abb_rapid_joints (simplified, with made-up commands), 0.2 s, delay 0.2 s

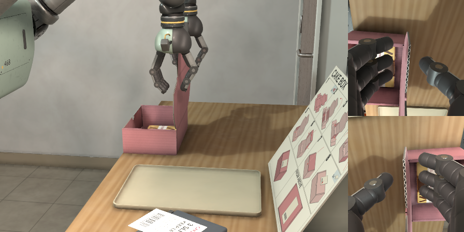R joints 131 8 -137 69 -69 51 -37, 637 -147 208, 1 -1 -100, -100 -1 -1, 31, tips 0 -25 145, 23 24 147, 0 23 146, -23 24 147. L joints 130 8 -134 68 -73 49 -39, 637 145 207, 1 1 -100, 100 0 1, 32, tips 0 26 145, 23 -24 146, 0 -24 146, -23 -23 146. Torso joints 662. Base. Camera 827 -1345 508, -15 94 -30, 99 15 -2
T_ROB_R: MoveAbsJ [131.2,7.7,-136.8,68.9,-69.4,50.8,-37.0], v10, fine, tool0;
T_ROB_R: g_MoveTo 30.9;
T_ROB_R: Set_thumb [0.0,-25.2,144.7];
T_ROB_R: Set_index [23.0,23.5,146.6];
T_ROB_R: Set_middle [0.0,23.4,146.4];
T_ROB_R: Set_ring [-23.0,23.7,146.6];
T_ROB_L: MoveAbsJ [129.8,8.1,-134.0,67.6,-72.7,49.1,-38.6], v10, fine, tool0;
T_ROB_L: g_MoveTo 31.6;
T_ROB_L: Set_thumb [0.0,25.6,145.0];
T_ROB_L: Set_index [23.0,-23.8,146.5];
T_ROB_L: Set_middle [0.0,-23.8,146.4];
T_ROB_L: Set_ring [-23.0,-23.4,146.2];
Set_torso [662.0];
Set_base [0.0,0.0,0.0];

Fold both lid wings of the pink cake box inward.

T_ROB_R: MoveAbsJ [130.2,9.1,-135.6,70.7,-68.4,48.6,-36.0], v40, fine, tool0;
T_ROB_R: g_MoveTo 30.6;
T_ROB_R: Set_thumb [0.0,-25.2,145.1];
T_ROB_R: Set_index [23.0,23.1,146.7];
T_ROB_R: Set_middle [0.0,23.6,146.5];
T_ROB_R: Set_ring [-23.0,23.3,146.2];
T_ROB_L: MoveAbsJ [128.7,9.2,-133.1,69.1,-71.9,47.1,-37.3], v30, fine, tool0;
T_ROB_L: Set_thumb [0.0,25.4,144.6];
T_ROB_L: Set_index [23.0,-24.1,146.6];
T_ROB_L: Set_middle [0.0,-24.1,146.5];
T_ROB_L: Set_ring [-23.0,-23.5,146.3];
Set_base [0.0,0.1,0.0];
